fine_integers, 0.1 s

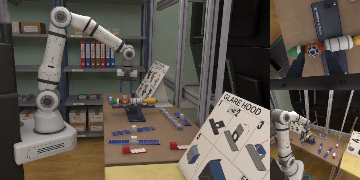R 462 -106 142, 9 21 -97, 81 -59 -6, 43. Base. Camera -297 -1170 429, 60 77 -21, 79 -61 2
46189,-10643,14199,-26609,-13400,-2599,4293,0,0,0

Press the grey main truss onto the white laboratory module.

48695,-14787,16265,-26344,-13737,-2799,4489,-1,0,1
